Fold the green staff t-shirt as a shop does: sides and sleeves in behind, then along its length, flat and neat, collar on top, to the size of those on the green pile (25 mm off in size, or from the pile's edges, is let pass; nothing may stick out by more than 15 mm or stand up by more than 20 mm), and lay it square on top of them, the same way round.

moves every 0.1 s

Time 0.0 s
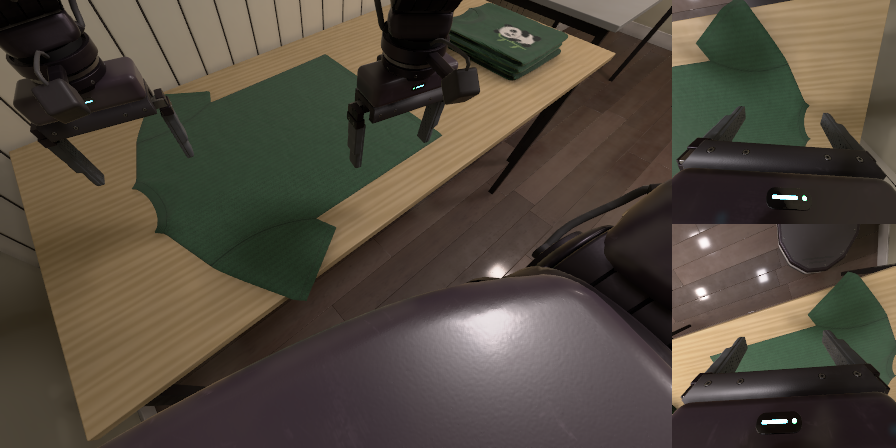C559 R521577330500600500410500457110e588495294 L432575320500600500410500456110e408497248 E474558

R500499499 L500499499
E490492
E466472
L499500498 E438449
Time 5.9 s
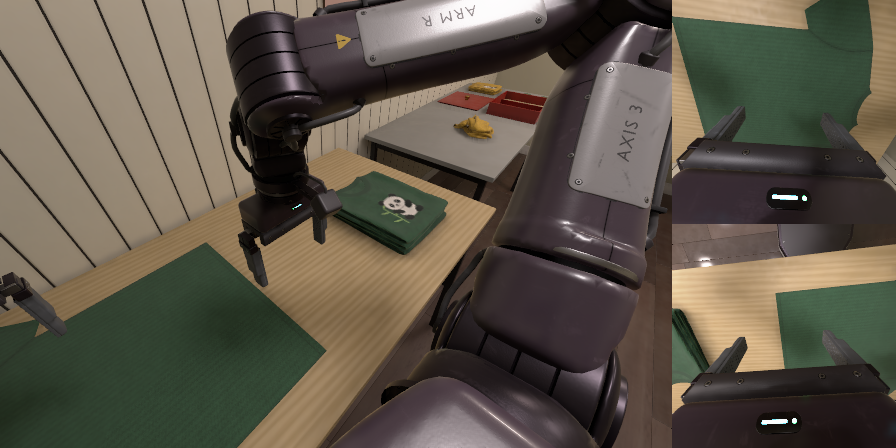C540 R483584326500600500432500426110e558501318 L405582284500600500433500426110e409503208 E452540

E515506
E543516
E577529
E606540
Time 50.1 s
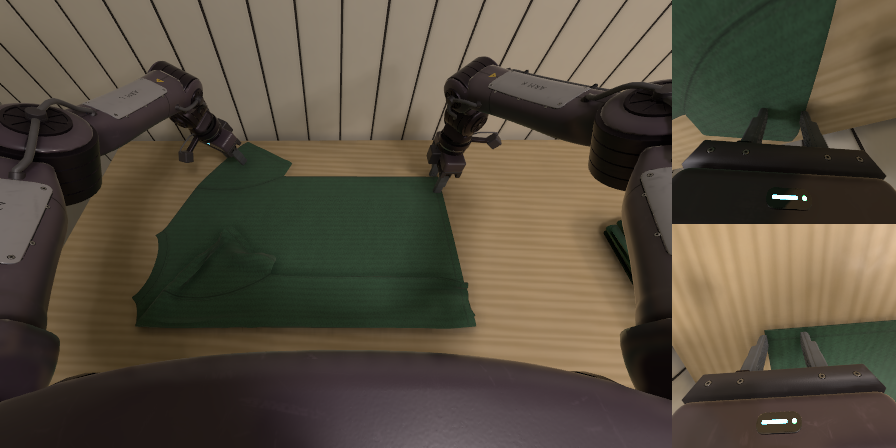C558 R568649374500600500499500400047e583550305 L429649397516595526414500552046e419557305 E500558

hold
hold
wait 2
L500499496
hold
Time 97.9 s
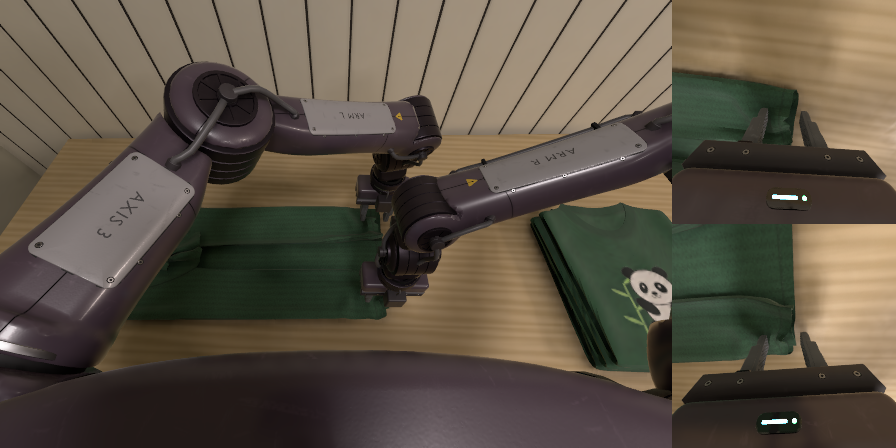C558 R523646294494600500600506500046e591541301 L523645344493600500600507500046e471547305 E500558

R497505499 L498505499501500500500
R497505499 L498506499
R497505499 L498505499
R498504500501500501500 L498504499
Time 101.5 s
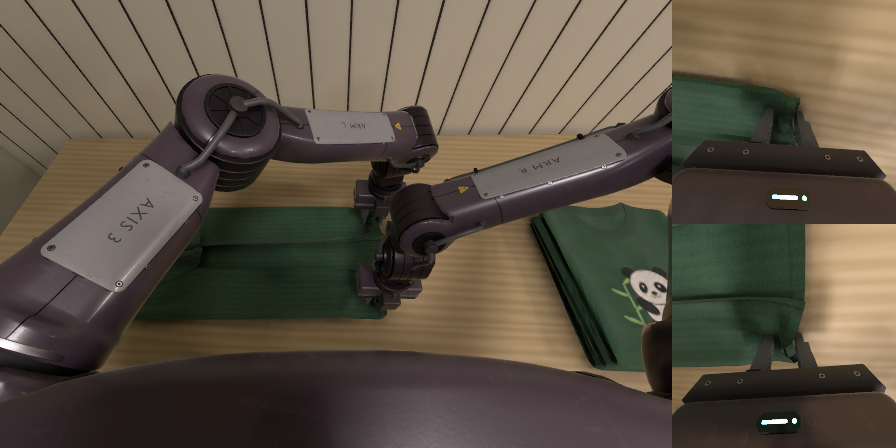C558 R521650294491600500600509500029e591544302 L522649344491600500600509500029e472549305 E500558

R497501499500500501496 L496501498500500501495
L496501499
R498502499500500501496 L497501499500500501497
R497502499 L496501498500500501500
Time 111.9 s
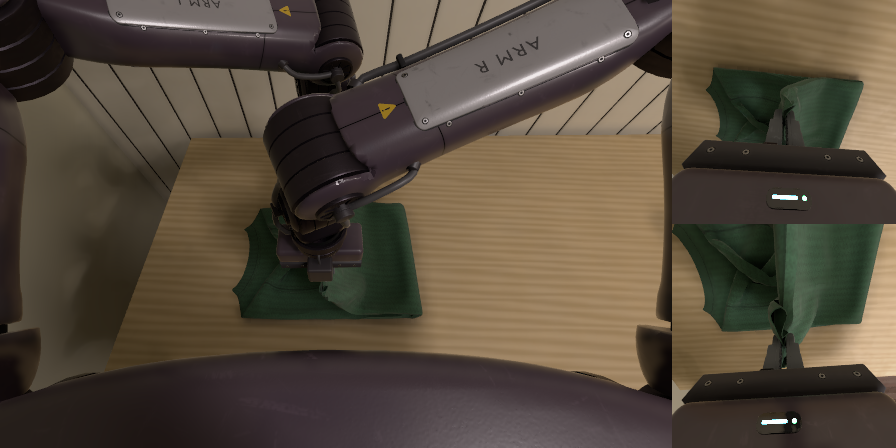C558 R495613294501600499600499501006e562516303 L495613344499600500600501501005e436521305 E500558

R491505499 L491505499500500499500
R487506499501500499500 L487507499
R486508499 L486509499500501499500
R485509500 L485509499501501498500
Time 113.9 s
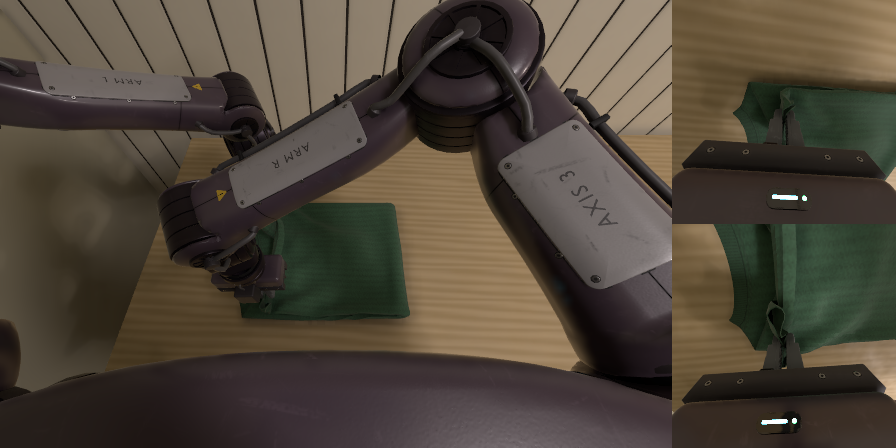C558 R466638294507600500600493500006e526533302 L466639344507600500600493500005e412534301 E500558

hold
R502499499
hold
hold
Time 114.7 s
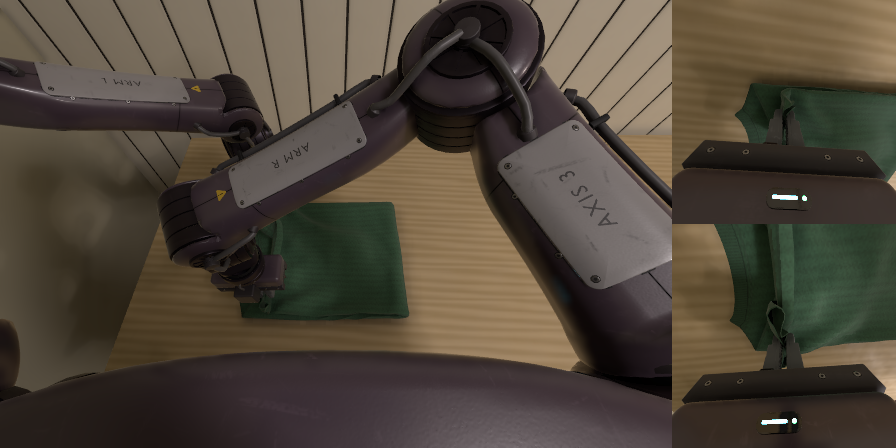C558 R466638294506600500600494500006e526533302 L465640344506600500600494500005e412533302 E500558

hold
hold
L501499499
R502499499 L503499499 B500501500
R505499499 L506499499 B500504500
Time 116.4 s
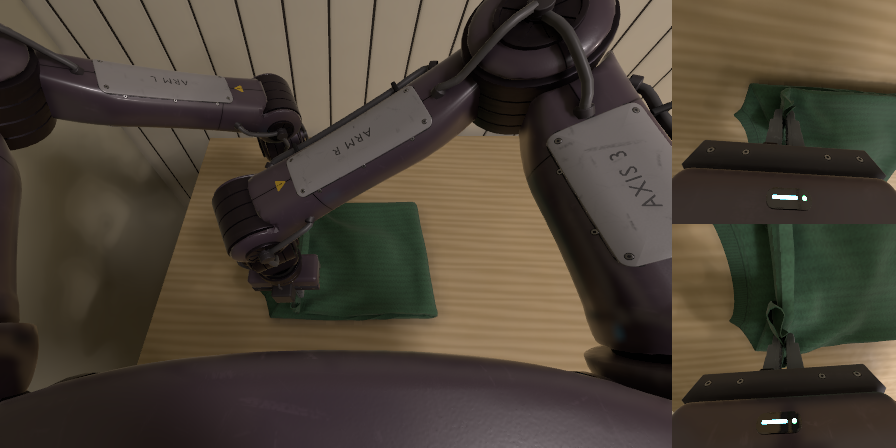C558 R481638294506600500600494500006e539531306 L480640344506600500600494500005e422535306 E500558

hold
hold
hold
R501500499
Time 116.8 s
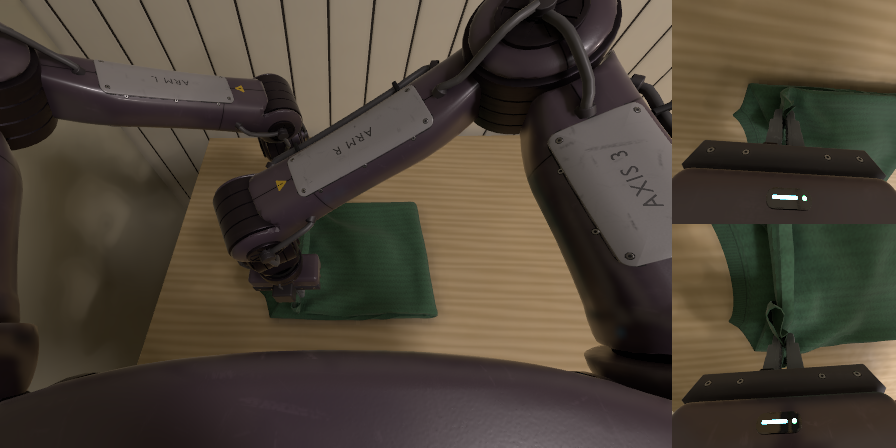C558 R481638294506600500600494500006e539531306 L480640344506600500600494500005e422535306 E500558

hold
hold
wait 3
R500500499 L500500499
R498502499 L498501499
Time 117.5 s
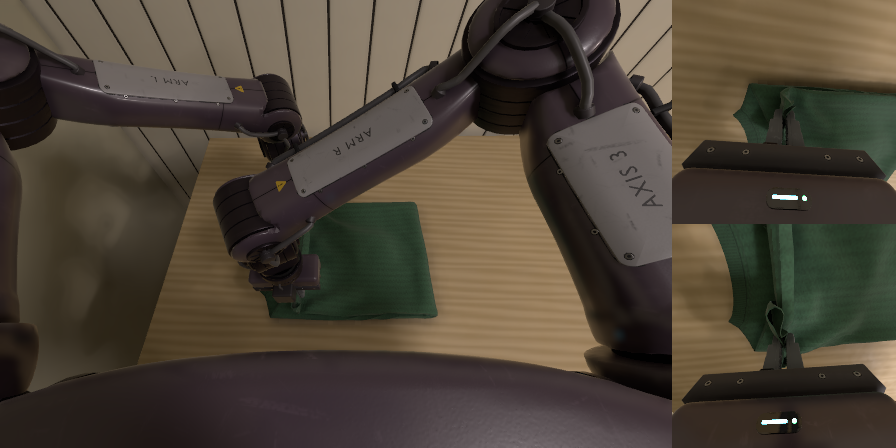C558 R481638294506600500600494500006e539531306 L480640344506600500600494500005e422535306 E500558

R496503499 L497502499
R495504499 L495503498
R494506499 L494505498
R492507499 L493505499
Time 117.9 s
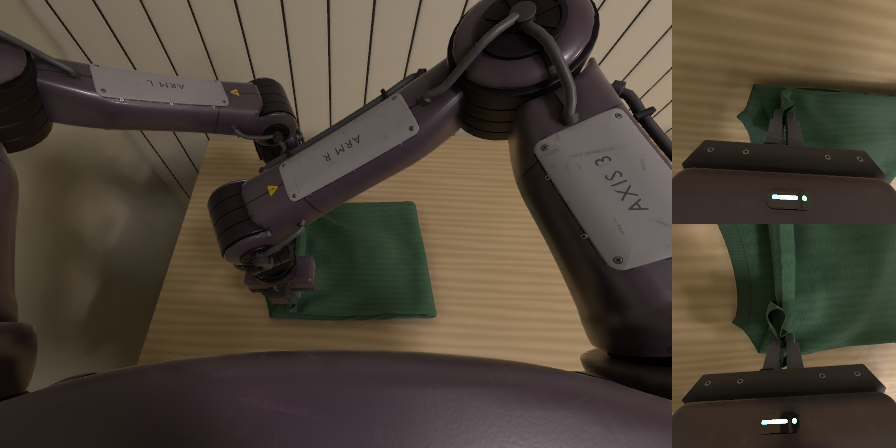C558 R479640294506600500600494500006e536533306 L478641344507600500600493500005e420536306 E500558

R492507499 L493505499
R492506499 L493505499
R493505499500500500500 L494504498
R494505499 L495503499
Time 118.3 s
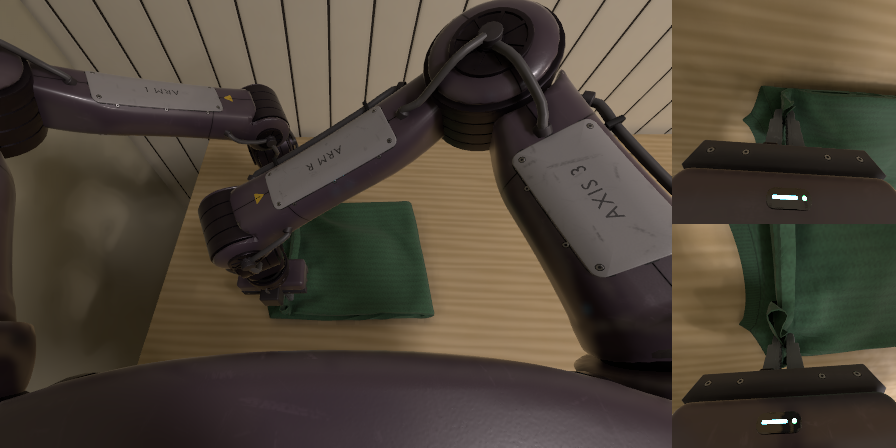C558 R475643294507600500600493500006e532535305 L475644344507600500600493500005e418537305 E500558

R496504499 L497503499
R498502499 L498502499
hold
hold
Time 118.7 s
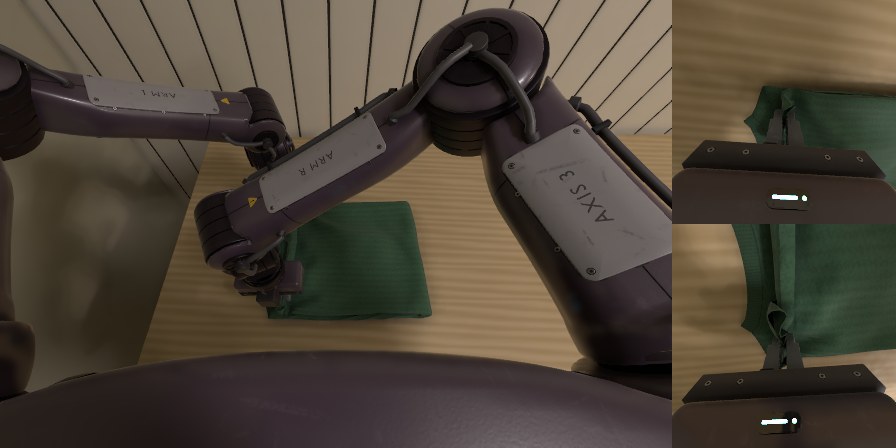C558 R473645294507600500600493500006e531536305 L474645344507600500600493500005e418538305 E500558

R501500499
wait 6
R500499499500500500506 L500499499500500500510
R499499499500500500512 L500499499500500500514
R499500499 L499499499
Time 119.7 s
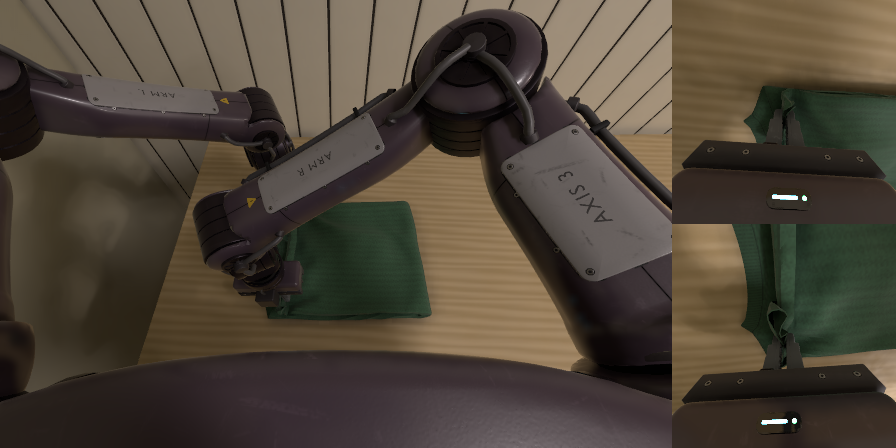C558 R473645294507600500600493500014e530536305 L473645344507600500600493500005e417538305 E500558

R498500499500500500519 L498500499500500500520
R498500499 L497500499
R497499499500500501506 L497499500500500500512
R497499499 L497499500
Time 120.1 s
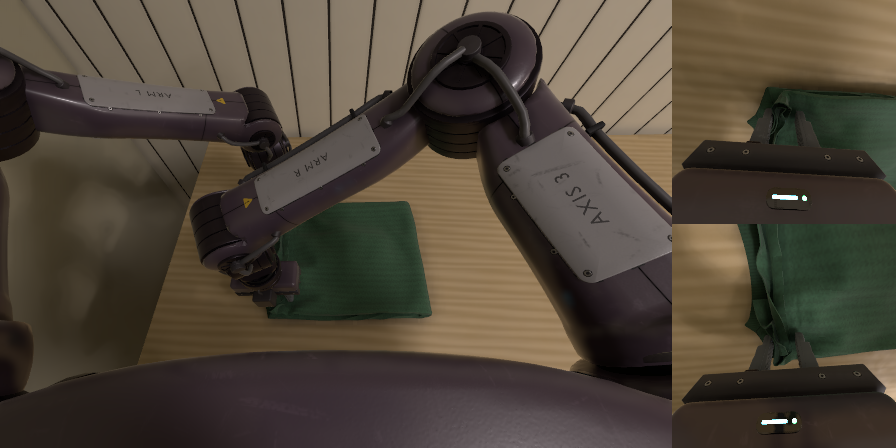C558 R472645294506600500600494500031e530537305 L472645344507600500600493500032e417538305 E500558

R497500499500500500507 L497499499500499501506
R497500499500500500500 L496499499
R496499499500500501500 L496499499
R496499499 L496499499
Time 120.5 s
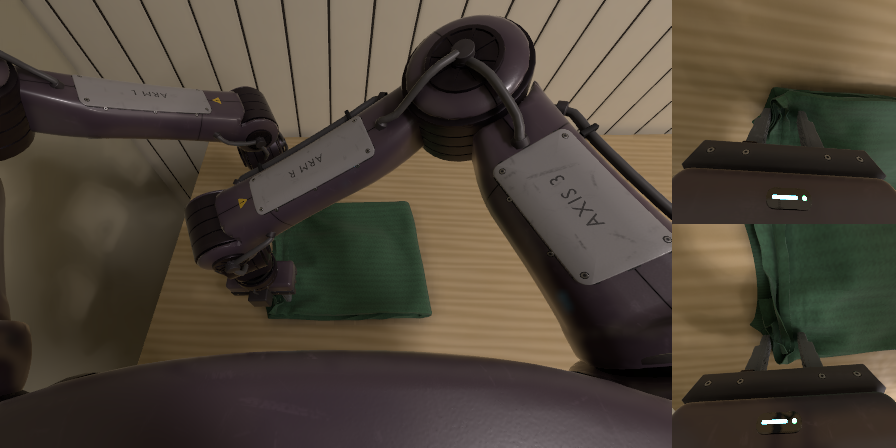C558 R470645294506600500600494500038e528537304 L470645344506600500600494501038e416537304 E500558

R496499499500500501504 L496499499501501501504
R495499499 L495498499501500502500
R495498499500500502500 L495498499500500502500
R495498499 L495498499
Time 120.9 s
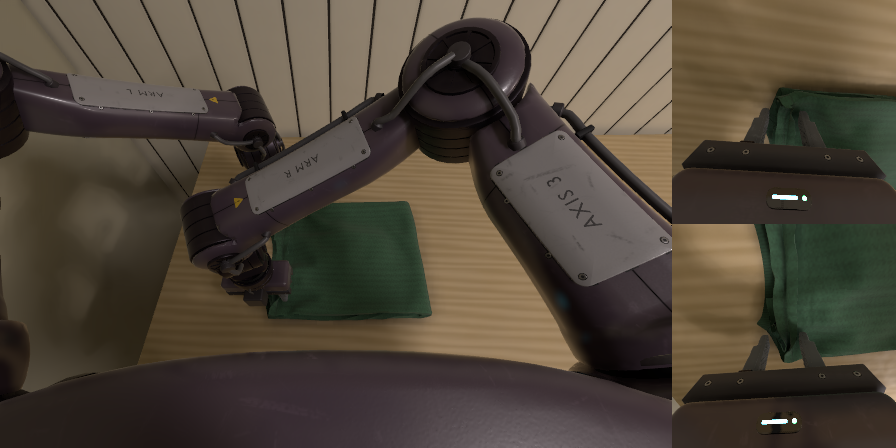C558 R467645294504600500600496500042e528537304 L467645344504600500600496500042e415537304 E500558

R495498499500500501504 L495497499500500501504
R496497499500500501500 L496497499500500502500
R497497498500500502500 L497497498
R499496499 L499496498
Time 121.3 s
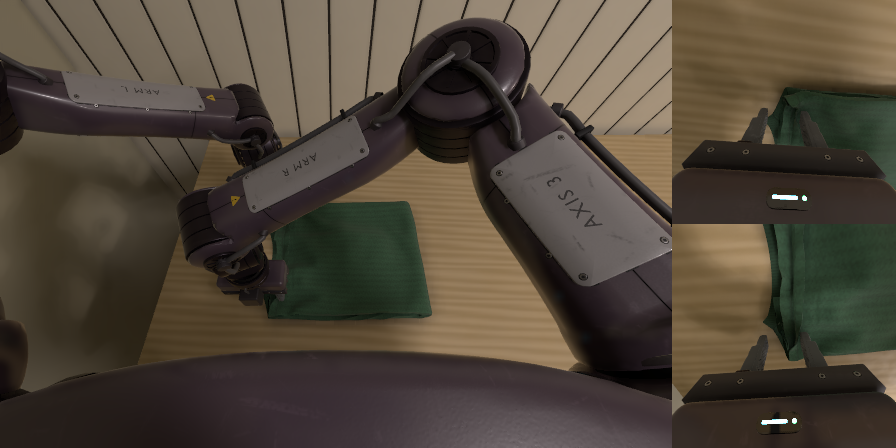C558 R465644294502600499600498500046e527537304 L465644344502600500600498500046e415536303 E500558

R499494499 L499494499500500501500
R499491499501500501500 L499491499
R500490499 L499489499
R500488499 L499488499500500501500
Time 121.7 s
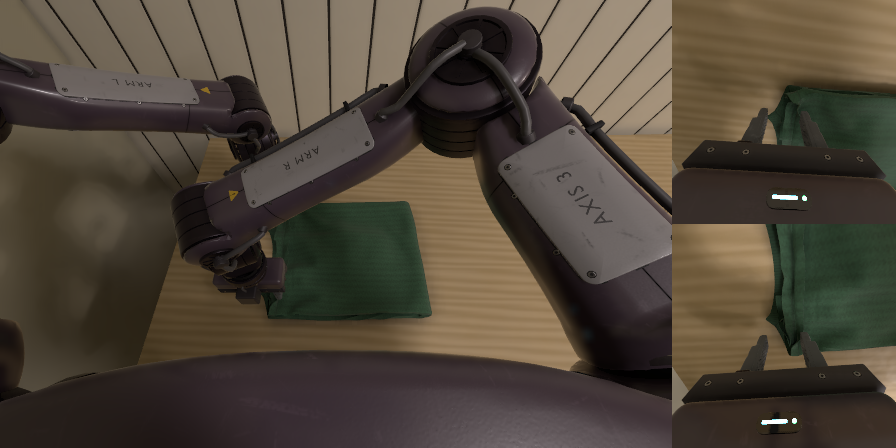C558 R465640294501600500600499500046e528536304 L465640344501600500600499500046e414534303 E500558

R500487499 L500487499
R501488499 L501488499
R501488499500500501500 L500488499
R502488499 L502488499
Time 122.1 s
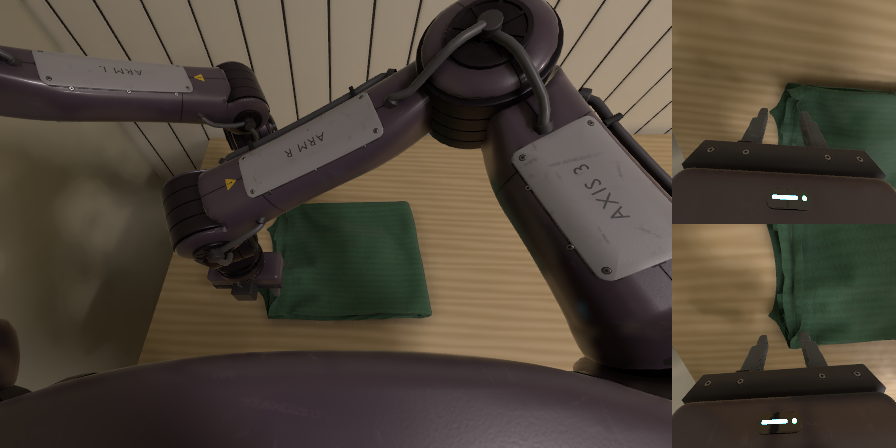C558 R464635294500600500600500500046e530533304 L464635344501600500600499500046e413532302 E500558

R505488499 L505487499
R507487499 L507487499e507492501
R509487500 L509487499
R510488499 L510487499
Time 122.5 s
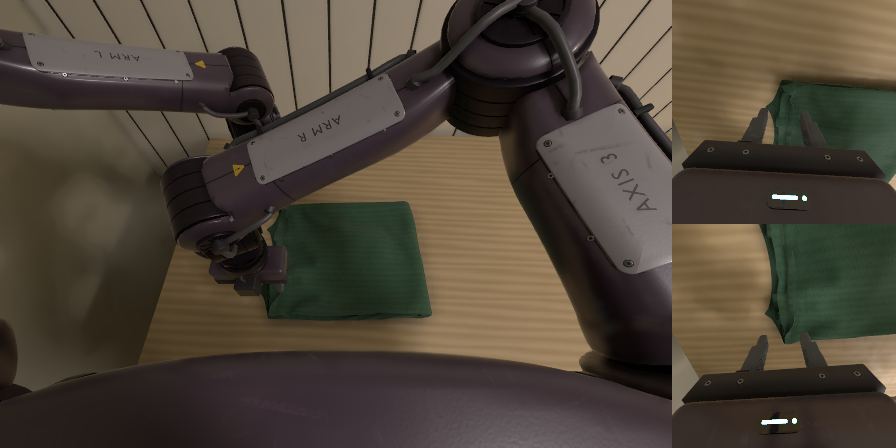C558 R467630294500600500600500500046e533530304 L467630344501600500600499500046e415528302 E500558

R510489499 L509488499
R508492499 L507492499
R505495499 L506495499
R503497499
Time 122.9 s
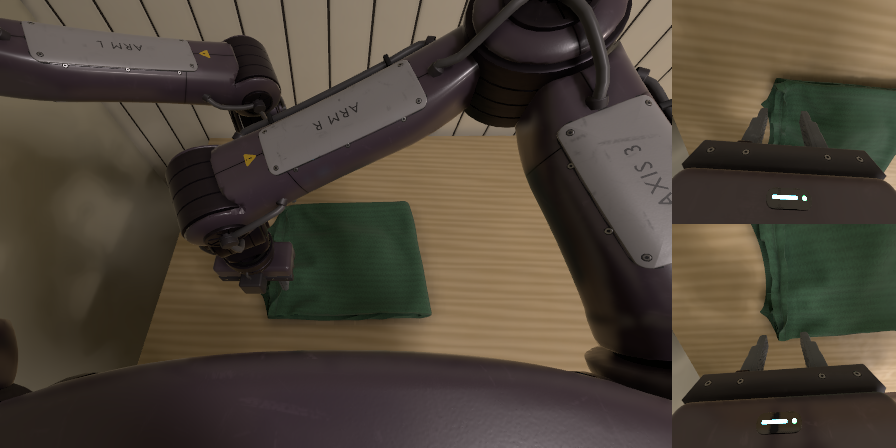C558 R470627294500600500600500500046e536528305 L470626344501600500600499500046e416527302 E500558

L501498499
hold
hold
B500499500
B500492500
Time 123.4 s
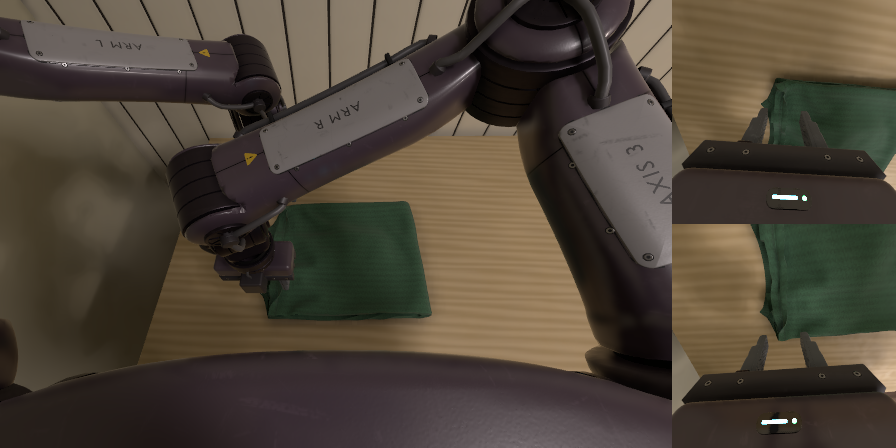C558 R470626294500600500600500500046e537527305 L470626344501600500600499500046e416527302 E500558

B500480500
B500465499
B500453499
B500445499
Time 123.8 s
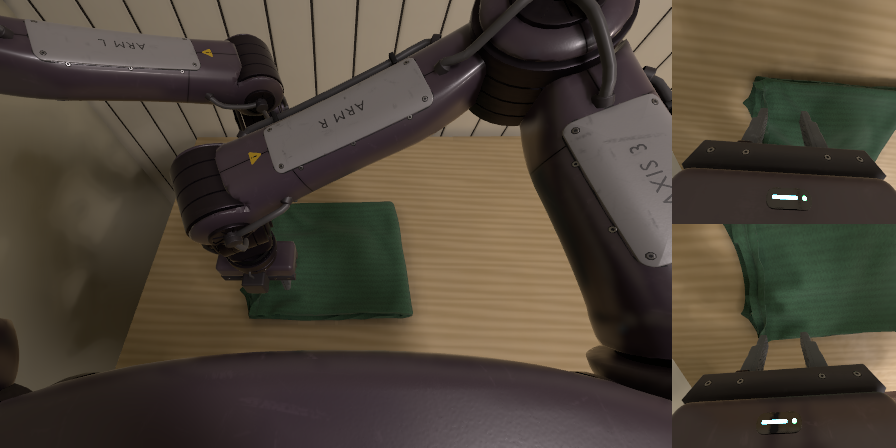C558 R472627294500600500600500500046e540527305 L472626344501600500600499500046e419526302 E500558

B500441499
B500441498
B500445499
B500453499
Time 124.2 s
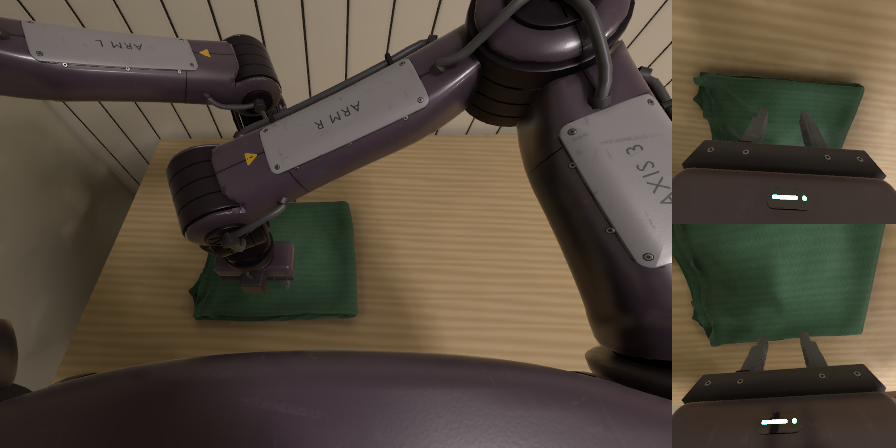C558 R470626294500600500600500500046e536528305 L470626344500600500600500500046e415527302 E500558

B500464500
B500478500
B500491500
hold
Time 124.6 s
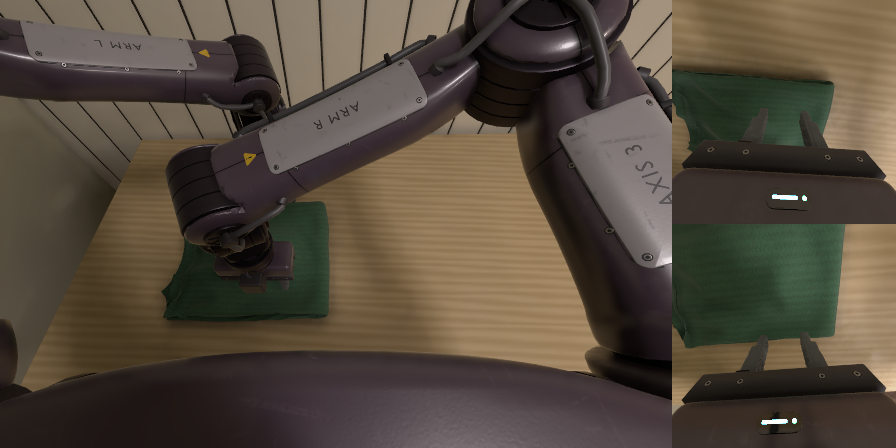C558 R469626294500600500600500500046e535528305 L469626344500600500600500500046e414527302 E500558

hold
hold
R503499499500500500500
Re500497499
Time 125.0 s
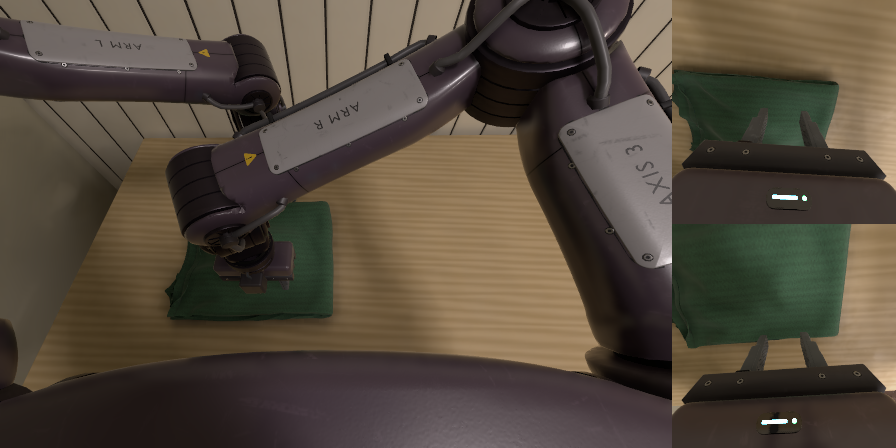C558 R470627294500600500600500500046e537528305 L470626344501600500600499500046e417527302 E500558

hold
hold
hold
hold
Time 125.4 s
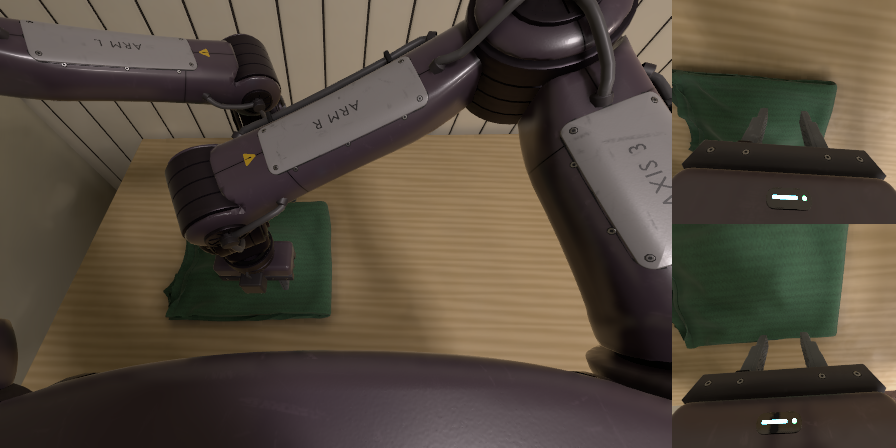C558 R470626294500600500600500500046e536527304 L470626344501600500600499500046e416526302 E500558

R503500499 L503499499
R505500499500500501503 L505500499500500501503
R507500499500500502500 L507501499500500502500
R510501498500500502500 L510501499500500502504
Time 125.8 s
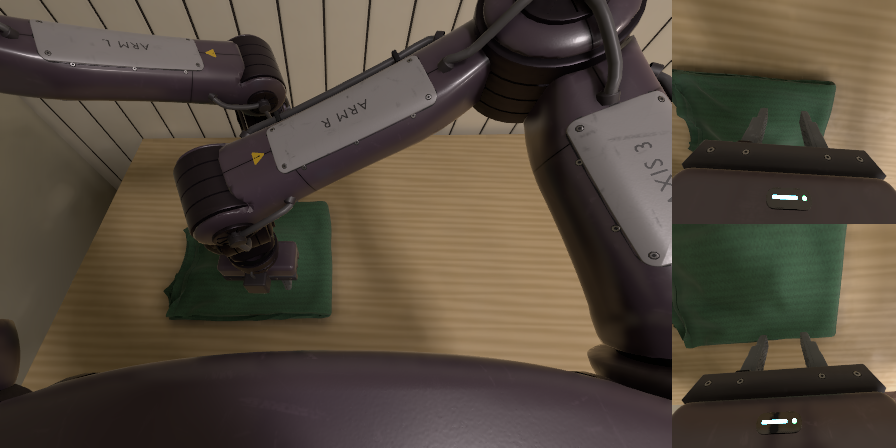C558 R472627294499600500600501500049e539527305 L471627344499600500600501500046e418527303 E500558

R512502498500500502500 L512501499500500502500
R513502498500500502500 L513502499500500502505
R513502499500500502500 L513502499500500503500
R514502499500499503503 L513502499501500503500
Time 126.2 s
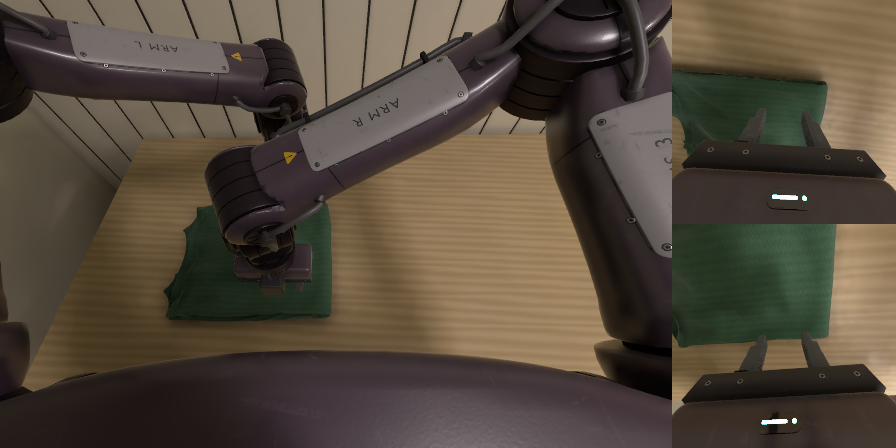C558 R477628294496600500600504500049e545527307 L477628344496600499600504500051e425527305 E500558

R514502498 L513502500501500502500
R513502498500500502500 L513503500500500502500
R511503499500500502500 L512503499500500502503
R512505499500500502500 L511504499500500502500
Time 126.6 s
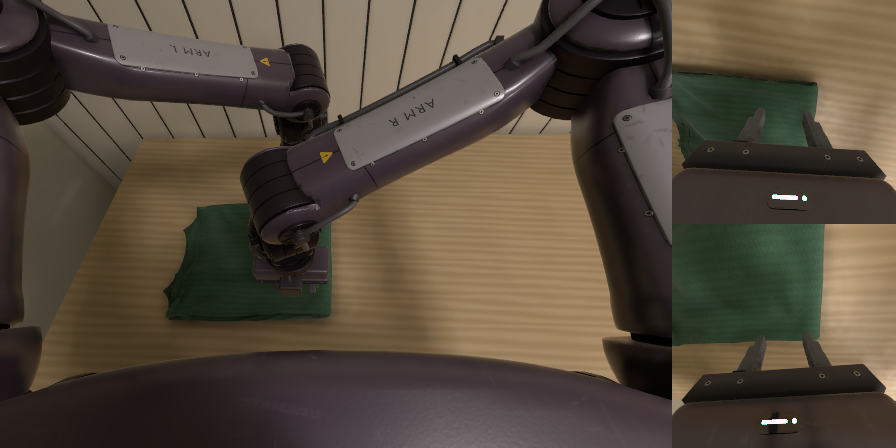C558 R482629294492600500600508501052e552528308 L482629345493600500600507500054e431528307 E500558

R513506498500500502500 L511505499500500502500
R513507498 L512507499500500502500
R513507499500500502500 L513508499500500502500
R513508499500500502503 L512508499
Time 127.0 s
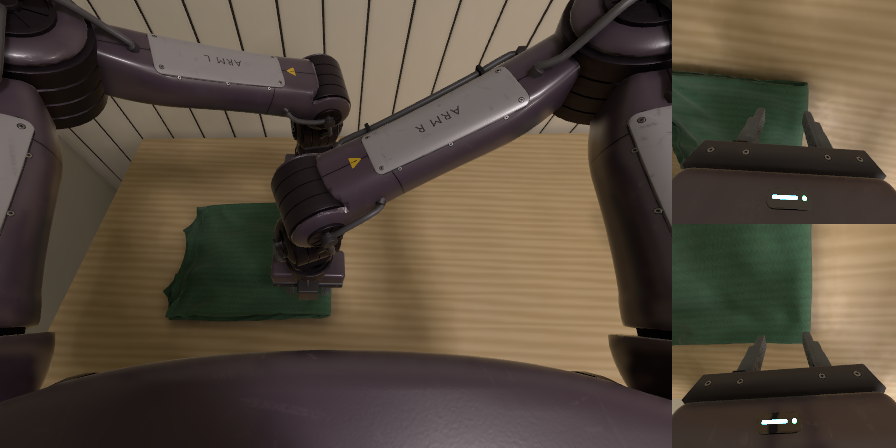C558 R487632293490599500599510501052e559530308 L487632345490599500599510500054e438531308 E500558

R512508499 L512508500501500501500
R511508498500500501500 L511508499501500502500
R509507498 L509507498
R508506498500500501500 L507505499500500501503
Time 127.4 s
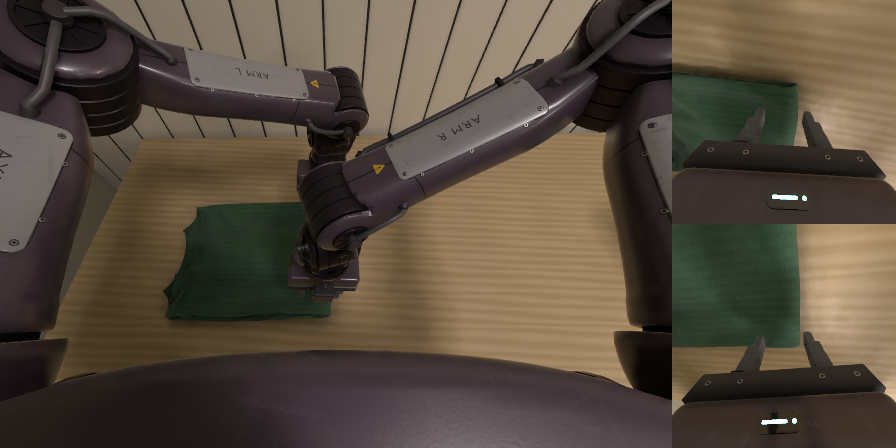C558 R492636293488599500599512501055e564532308 L492636345487599500599513500054e444534309 E500558

R506504499500500501500 L505504499
R504502500 L503502499
R501501499
L500500499
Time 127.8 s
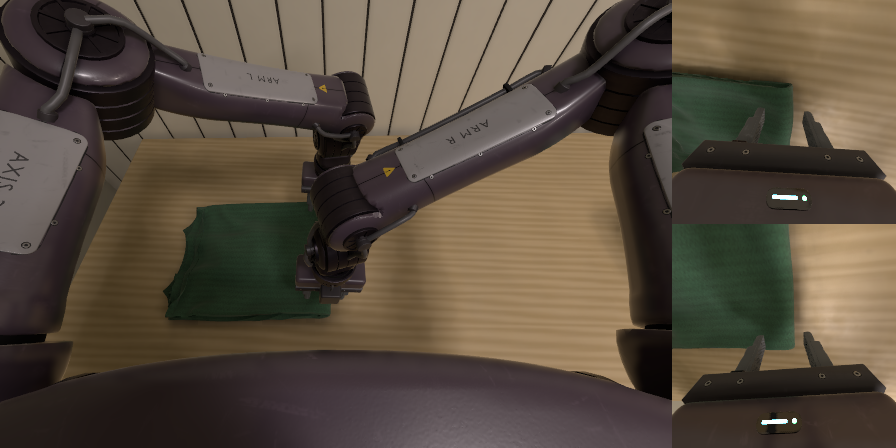C558 R494637293487599500599513500055e566533308 L493637345487599500599513500057e446535309 E500558

hold
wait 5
R499499499 L499499499
hold
L499499499
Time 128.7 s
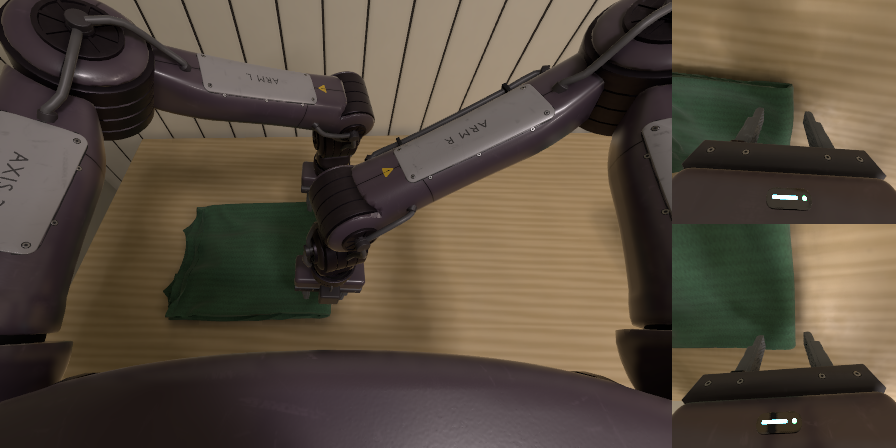C558 R494637293487599500599513500055e566533308 L493637345487599500599513500057e446535309 E500558

hold
hold
R500501499 L500500499
R500502499 L500502499
R500504499e498500500 L499504499
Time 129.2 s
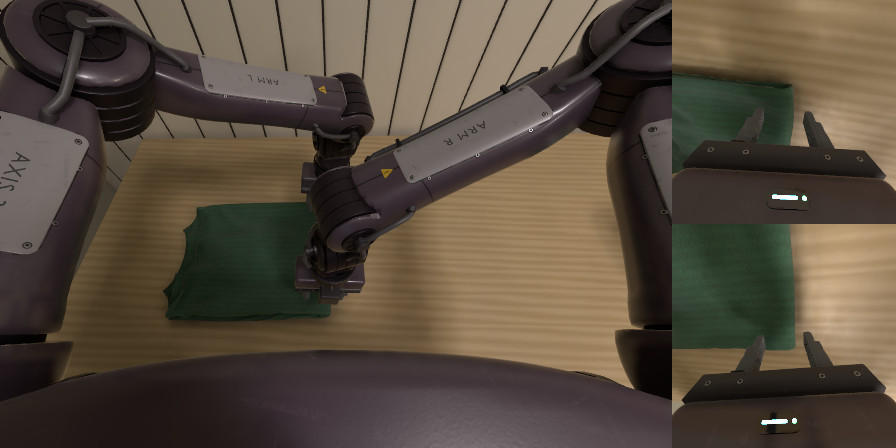C558 R494638293487599500599513501055e565533308 L493638345487599500599513500057e446535309 E500558

R500506499 L499506499
R500508500 L499507499
R500509499 L499508499
R499509499 L499509499
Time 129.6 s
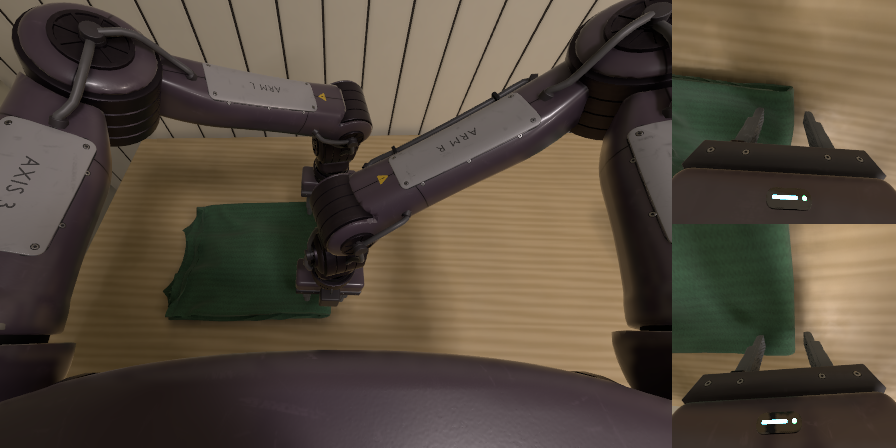C558 R494642293487599500599513500055e564535309 L493642345487599500599513500057e446537310 E500558

R499509499 L499510499
R500509499 L499509499
R500509499 L500509499
R500508499 L500508499
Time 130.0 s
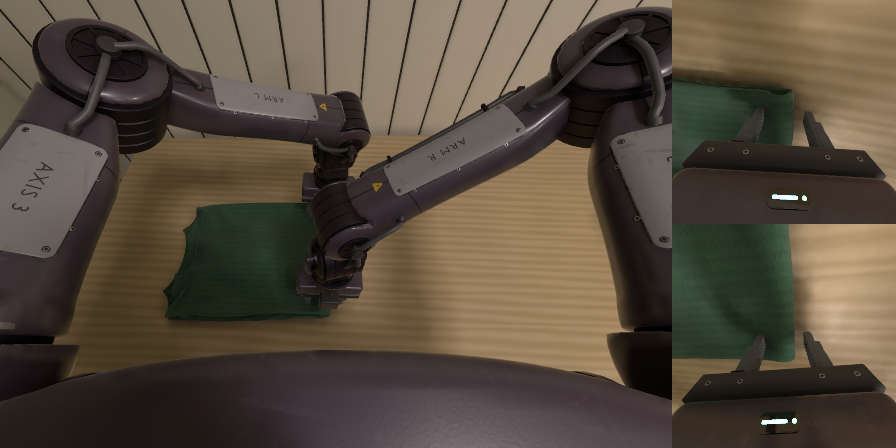C558 R494646293487599500599513501055e563538309 L493646345487599500599513500057e447540310 E500558

R500507499 L499506499
R500505499 L499504499
R500503499501501500500 L500503499
hold
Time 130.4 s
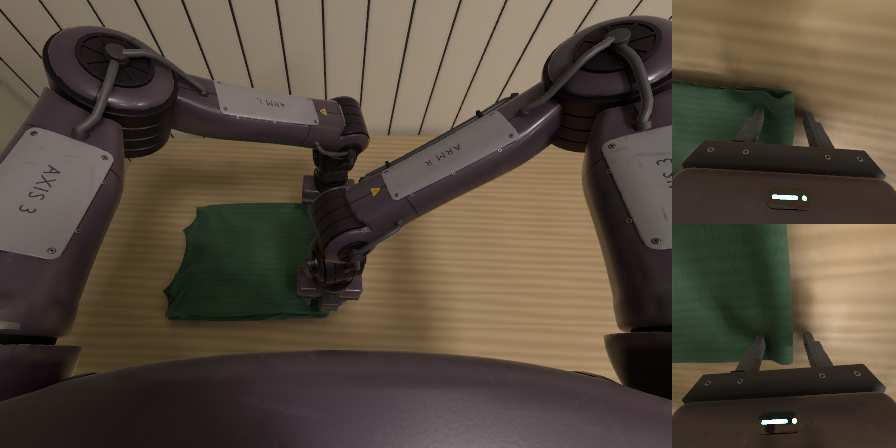C558 R494648293487599500599513500055e563539310 L492648345487599500599513500057e447541310 E500558

R500500499500500500500
hold
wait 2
R500500499
R500501499
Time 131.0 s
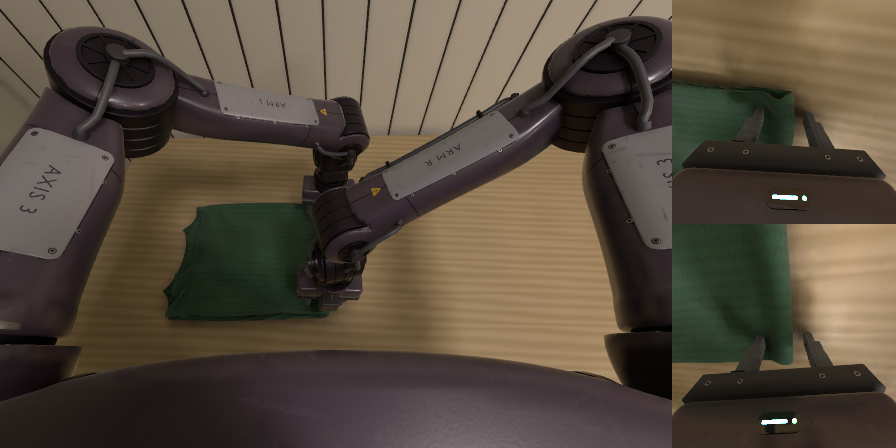C558 R494648293487599500599513500055e563539310 L492648345487599500599513500057e447541310 E500558

R500502499
R499502499 L499500499
R499502499
hold
L500501499
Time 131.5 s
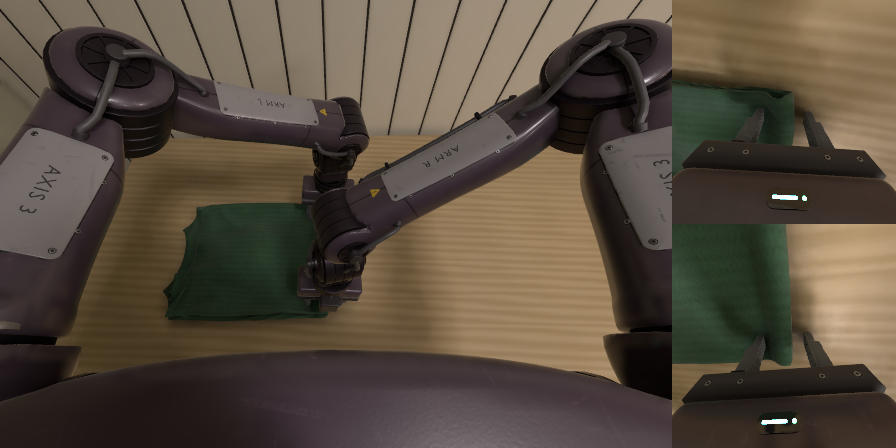C558 R493649293487599500599513500055e562540310 L492648345487599500599513500057e447541310 E500558

R500502499
hold
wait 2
R500502499500500500496 L499500499500500499494
hold
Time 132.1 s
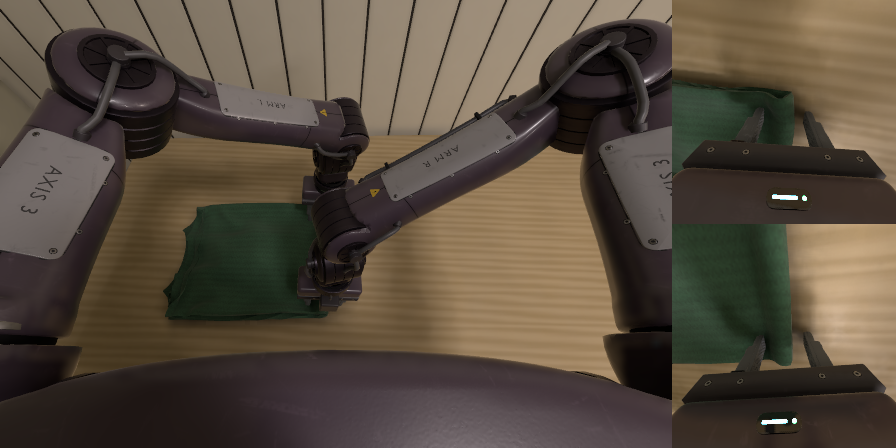C558 R493649293487599500599513500055e562540310 L492648345487599500599513500057e447542310 E500558

hold
L500500499
hold
hold
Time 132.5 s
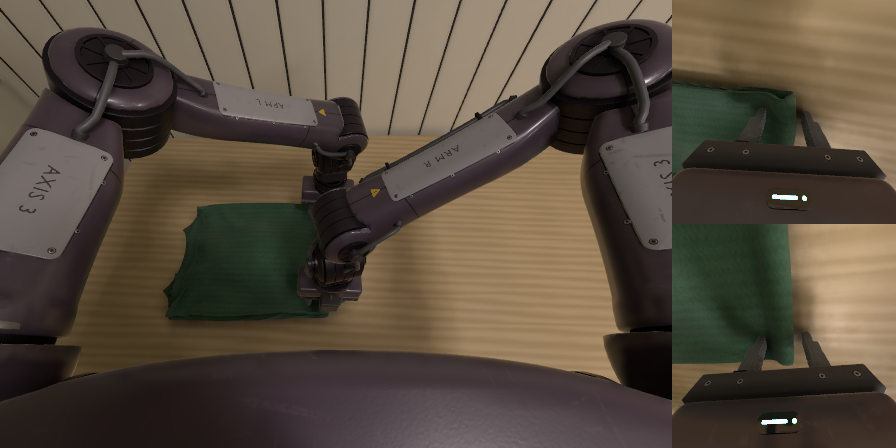C558 R493649293486599500599514500051e563540310 L492648345487599500599513500051e447542310 E500558

R500502499500500499495 L500501499500500500495
R500502499500500500500
R499502499500500500495 L498500499500500501496
R498502499500500500500 L497500499
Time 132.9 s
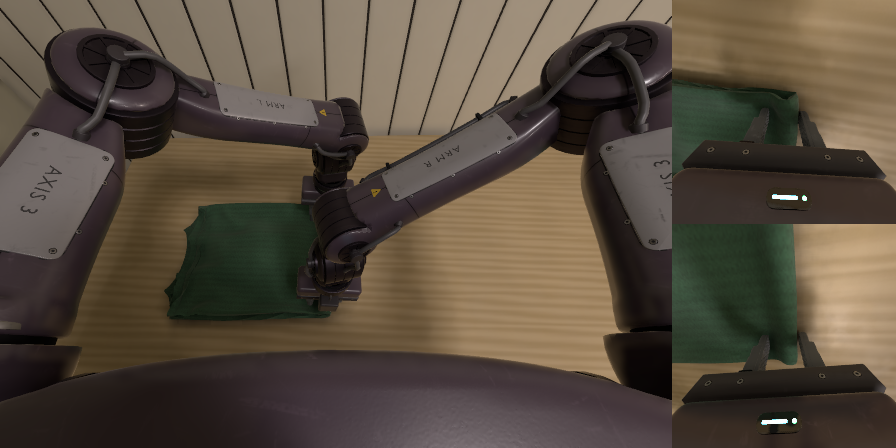C558 R493649293486599500599514500042e563540310 L492648345486599500599514500042e448542310 E500558

R499501499500500501496 L497500499500500501494
R498501500 L497501499500500501500
R498502499500500501495 L498501499500500502497
R498501499 L497500499
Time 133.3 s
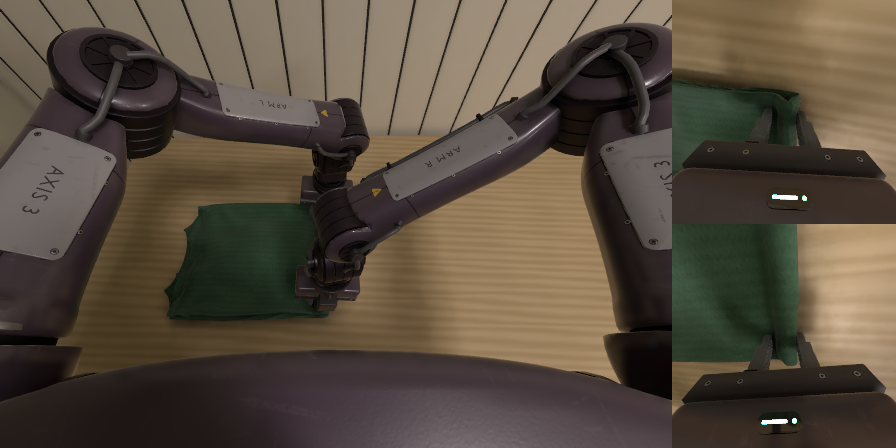C558 R492649293484599500599516500033e564541310 L491648345484599500599516500034e448542310 E500558

R499502499500500501496 L497500499500500501495
R498502499500500501500 L496501499500500502500
R498502499501500501495 L497501499500500502495
R497501499501500502500 L497500499500500502500
